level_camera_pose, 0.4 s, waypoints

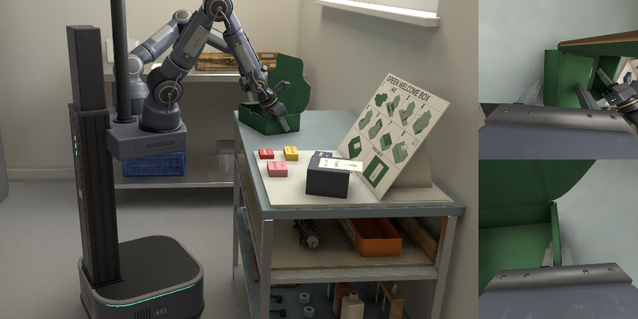R 185 532 1857, 50 83 24, 43 0 -90, 9. L 81 481 2068, 29 84 -46, 37 -54 -76, 72. Base. Camera 554, 1 34 94, 100 -2 0
R546633714550583524543500410009 L520620767529584454537446424072 B500500500

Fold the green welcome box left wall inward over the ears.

R546633715552582524542500409007 L523624762539590481541464416056 B500501500
